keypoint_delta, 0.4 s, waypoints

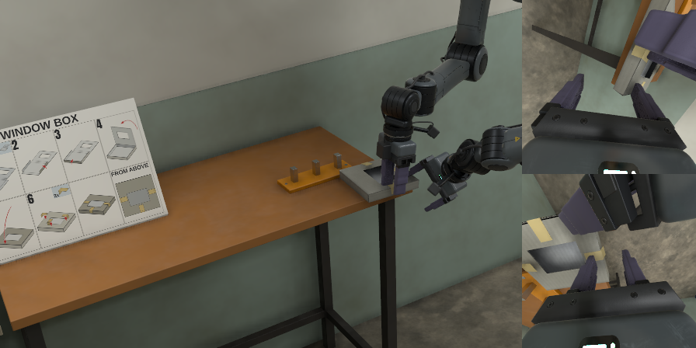R 239 873 1610, -10 99 -4, 38 0 -93, 46. L 312 911 1642, -48 67 57, -43 -75 51, 86. Base. Camera 1709, -4 45 89, 100 9 0

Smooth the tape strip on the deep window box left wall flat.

R502500498499500499499500499 L500501500502504498499496502 B500500500
